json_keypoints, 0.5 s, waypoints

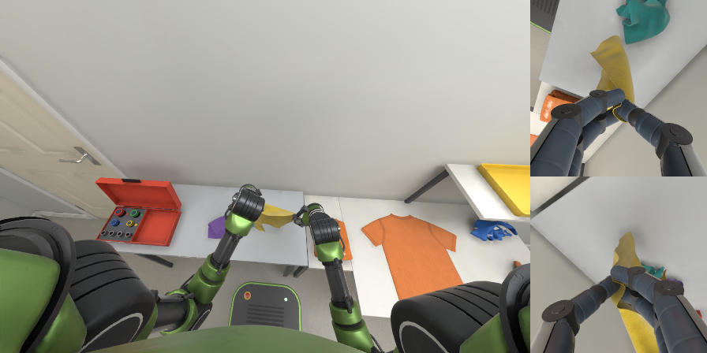R 431 -110 220, 27 34 -90, -92 38 -14, 0, tips 0 -7 145, 12 1 146, -12 2 147. L 432 65 288, 18 -17 -97, 89 45 8, 0, tips 0 5 145, 12 -2 146, -12 -3 147. Base. Camera 105 6 951, 59 5 -81, 8 -100 0
{"right": {"points": [397.6, -150.6, 328.2, 439.7, -113.4, 221.7, 421.4, -105.9, 218.9], "thumb": [0.0, -6.8, 145.2], "index": [11.5, 0.5, 146.4], "middle": [-11.5, 2.1, 146.7]}, "left": {"points": [411.2, 86.3, 404.3, 441.3, 69.9, 288.9, 423.6, 60.9, 287.3], "thumb": [0.0, 5.0, 145.4], "index": [11.5, -2.2, 146.5], "middle": [-11.5, -2.8, 147.5]}, "base": [0.0, 0.0, 0.000]}

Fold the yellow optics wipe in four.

{"right": {"points": [396.3, -142.5, 362.4, 424.3, -120.3, 247.4, 404.8, -115.9, 245.3], "thumb": [0.0, 14.5, 133.7], "index": [11.5, -16.3, 137.2], "middle": [-11.5, -15.6, 137.8]}, "left": {"points": [398.3, 89.4, 390.2, 422.5, 75.5, 273.1, 403.4, 70.0, 271.5], "thumb": [0.0, -17.0, 132.8], "index": [11.5, 13.3, 138.3], "middle": [-11.5, 16.5, 137.3]}, "base": [0.0, -0.2, 0.000]}
